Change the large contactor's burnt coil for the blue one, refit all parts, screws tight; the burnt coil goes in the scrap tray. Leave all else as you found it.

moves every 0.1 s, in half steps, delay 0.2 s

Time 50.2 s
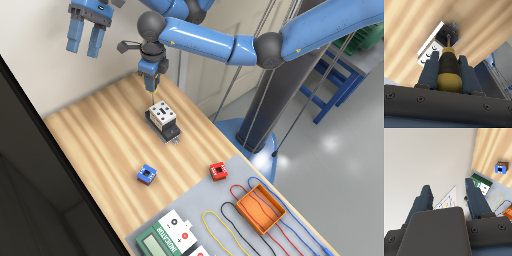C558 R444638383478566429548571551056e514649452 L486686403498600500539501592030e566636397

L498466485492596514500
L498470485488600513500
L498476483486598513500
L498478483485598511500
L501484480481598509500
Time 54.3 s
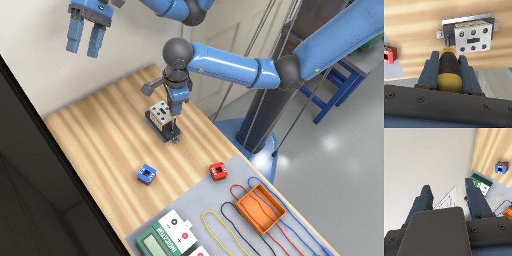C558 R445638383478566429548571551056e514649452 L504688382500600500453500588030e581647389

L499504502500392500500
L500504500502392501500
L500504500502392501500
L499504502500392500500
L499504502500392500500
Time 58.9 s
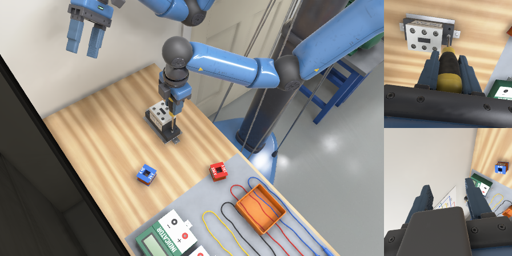C558 R444638383478566429548571551056e514649452 L503687382500600500551500414030e581647388

L500498500500608500500
L500500500500608500500
L502500501500608500500
L502500501500606500500
L502498501500608500500
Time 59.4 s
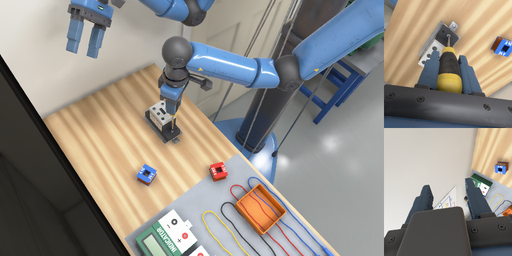C558 R444638383478566429548571551056e514649452 L503687382500600500442501418030e581646388

L500498500499608502500
L501498498499608502500
L502500499500608500500
L500500500500600500500
L500504500500562500500
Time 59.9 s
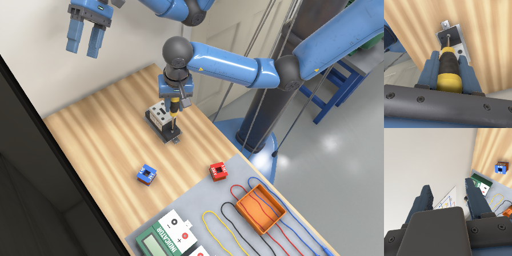C558 R444638383478566429548571551056e514649452 L504687382500600500400500498030e581647389

L500508500500514500500
L502508501500456500500
L501506502500412500500
L501506502500394500500
L500504500500392500500
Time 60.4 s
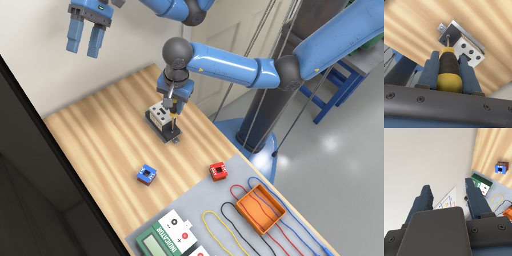C558 R445638383478566429548571551056e514649452 L504688382500600500405500531030e581647389

L500504500500390500500
L500504500500390500500
L500504500500390500500
L500504500500390500500
L500504500502390501500
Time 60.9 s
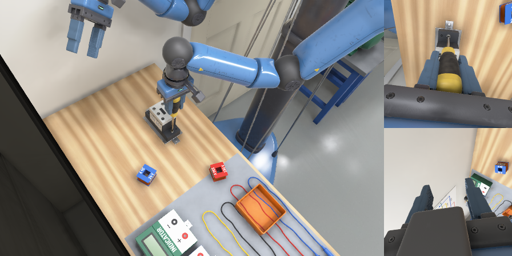C558 R444638383478566429548571551056e514649452 L504688382500600499431500427030e581647389

L500504500502390501500
L500504500500390500500
L498504499500390500500
L498504499500390500500
L500504500500390500500
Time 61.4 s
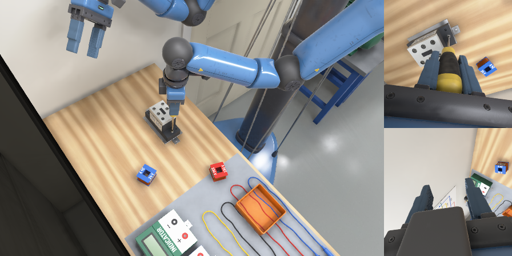C558 R445638383478566429548571551056e514649452 L503688382500600500528500404030e581646389

L501504498502390501500
L501504498502390501500
L500504500500390500500
L502504501500390500500
L502504501500390500500
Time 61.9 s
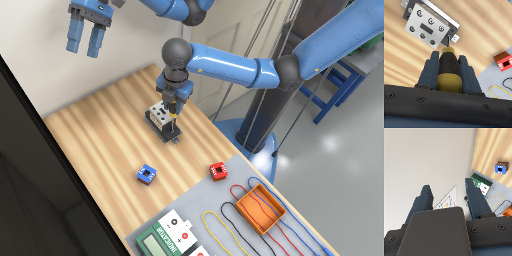C558 R445638383478566429548571551056e514649452 L503688382500600500597500476030e581646388

L502504499500390500500
L502504499500390500500
L502504499500390500500
L502504501500390500500
L502504501500398500500
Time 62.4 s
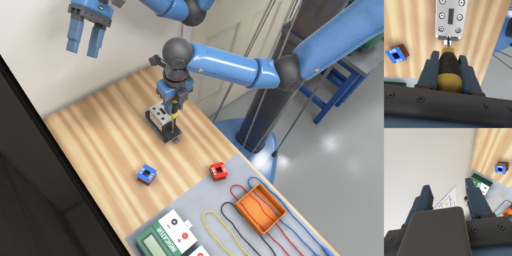C558 R444638383478566429548571551056e514649452 L503688382500600500577500564030e581647388

L500504500500436500500
hold
hold
L500504500500498500500
hold
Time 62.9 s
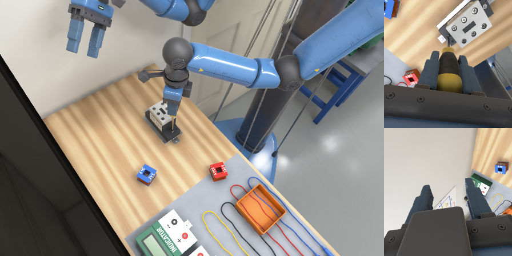C558 R445638383478566429548571551056e514649452 L503688382500600500519500598030e581647388

hold
L502498499
L502494499500508500500
L500494500500546500500
L500496500500586500500
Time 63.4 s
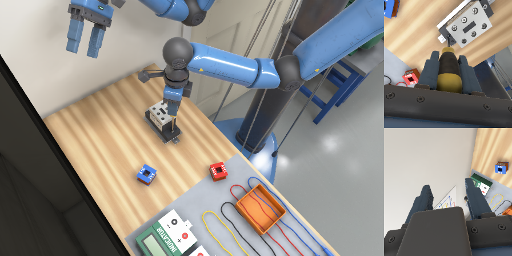C558 R444638383478566429548571551056e514649452 L504688382500600500521500598030e582647388

L500496500500604500500
L500498500500608500500
L499498502500608500500
L499500502500606500500
L499500502500608500500
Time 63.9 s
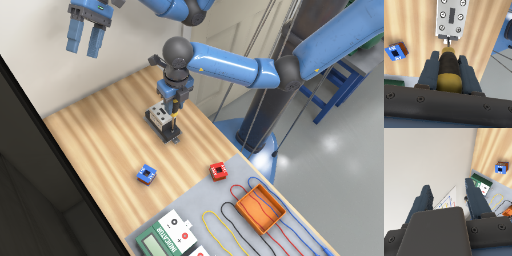C558 R444638383478566429548571551056e514649452 L503687382500600500591500541030e581647388

L500498500500608500500
L500498500500608500500
L501500502500608500500
L501500502500608500500
L502498501500608500500
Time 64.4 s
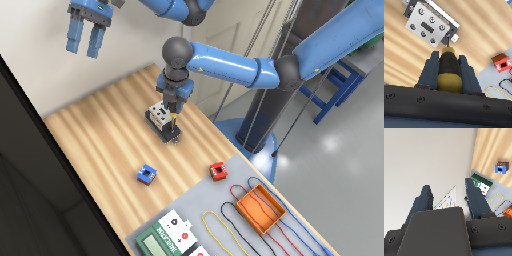C558 R444638383478566429548571551056e514649452 L503687382500600500582500442030e581647388

L502498501500608500500
L502500501500608500500
L502500501500608500500
L502498501500608500500
L500498500500608500500
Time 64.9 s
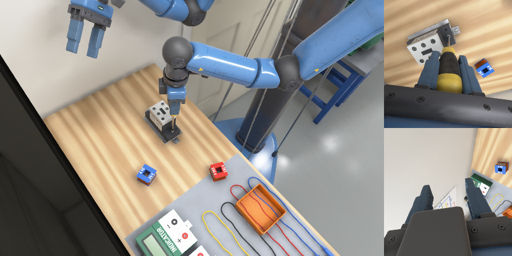C558 R444638383478566429548571551056e514649452 L504687382500600500502500400030e581647388

L500498500500610500500
L502500501500608500500
L502500501499608502500
L502500499499608502500
L501498498500608500500
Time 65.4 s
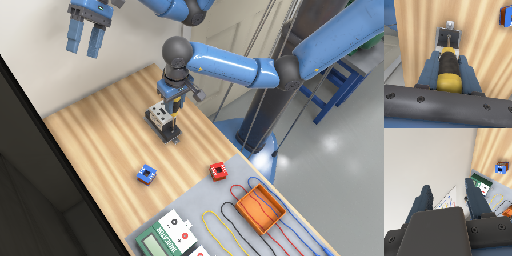C558 R444638383478566429548571551056e514649452 L504687382501600500415501448030e581646388

L500498500500608500500
L500500500500600500500
L500506500500562500500
L500508500499514502500
L502506501500456500500
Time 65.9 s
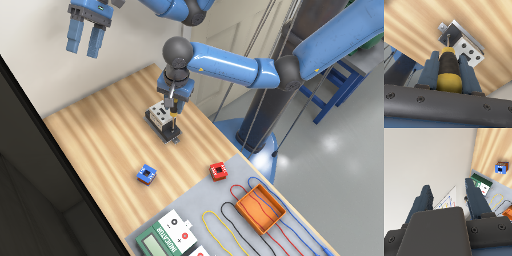C558 R444638383478566429548571551056e514649452 L504688382500600500409500541030e581647388

L502506501500412500500
L502506501500394500500
L500504500501392498500
L500504500501390498500
L500504500501390498500
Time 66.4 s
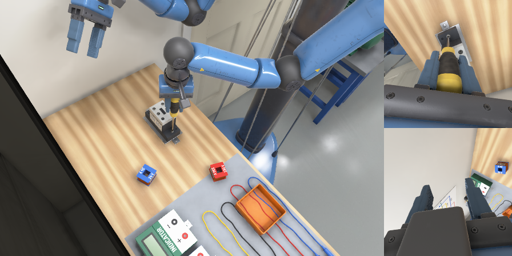C558 R445638383478566429548571551056e514649452 L504688382500600500404500471030e581647389

L502504501500390500500
L502504501500390500500
L500504500500390500500
L500504500501390498500
L500504500501390498500
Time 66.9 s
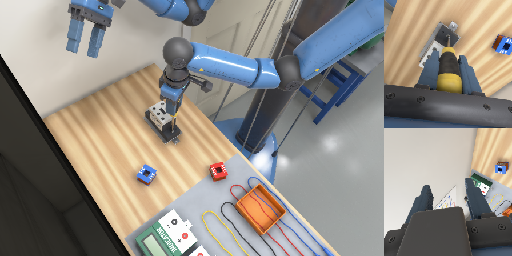C558 R445638383478566429548571551056e514649452 L504688382500600500467500406030e581647389

L500504500500390500500
L500504500500390500500
L501504498500390500500
L501504498500390500500
L501504498500390500500
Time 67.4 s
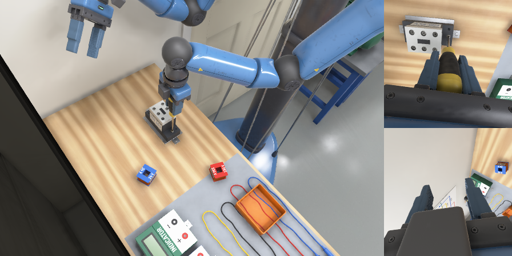C558 R444638383478566429548571551056e514649452 L503688382500600500564500423030e581646389

L501504498500390500500
L502504499500390500500
L502504499500388500500
L502504499500390500500
L502504499500390500500
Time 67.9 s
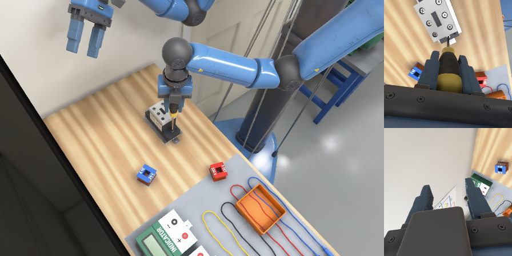C558 R444638383478566429548571551056e514649452 L503688382500600500599500517030e581647388

L502504501500390500500
L502504501500390500500
L502504501500398500500
L501504498500436500500
L501504498500476500500
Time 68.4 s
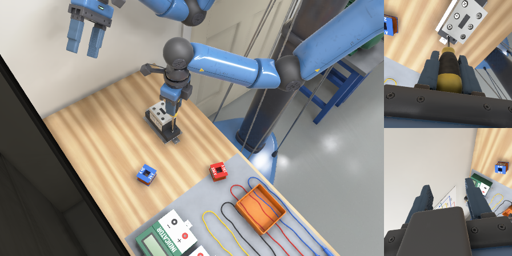C558 R445638383478566429548571551056e514649452 L504688382499600500536500593030e582647388

hold
hold
L500498500
L500494500500506500500
L500494500500546500500
L500496500500588500500
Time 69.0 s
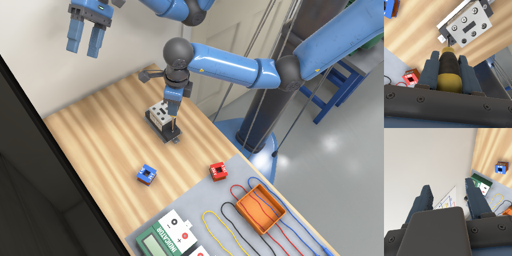C558 R444638383478566429548571551056e514649452 L504688382499600500519500598030e582647388

L499496502500604500500
L499498502500606500500
L500500500500608500500
L500500500500608500500
L499498502500608500500
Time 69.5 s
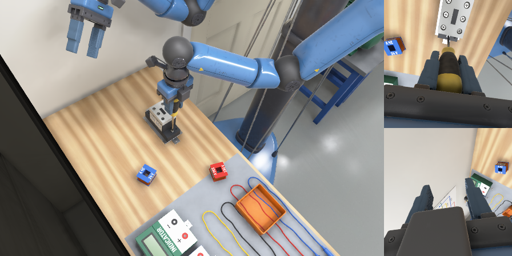C558 R444638383478566429548571551056e514649452 L503687382500600500581500559030e581647388

L499498502500608500500
L500500500500608500500
L502500501500608500500
L501498502500608500500
L501498502500608500500
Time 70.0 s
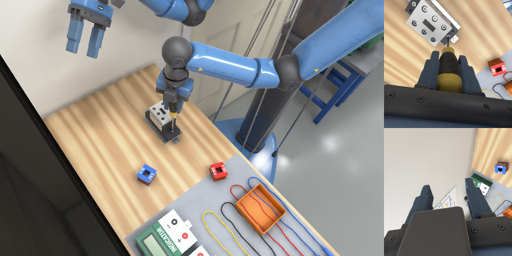C558 R444638383478566429548571551056e514649452 L503687382500600500592500460030e581646388

L502500501500608500500
L502500501500608500500
L502498501500608500500
L502498501500608500500
L500500500500608500500
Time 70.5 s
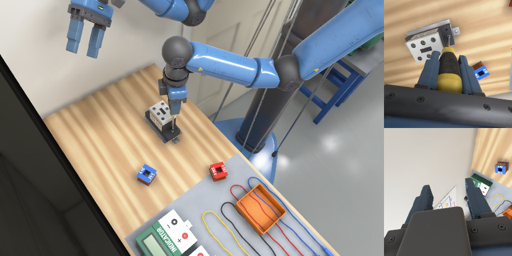C558 R444638383478566429548571551056e514649452 L503687382500600500512500401030e581646388

L500500500500608500500
L502498501499608502500
L502498499499608502500
L502500499500608500500
L500498500500608500500
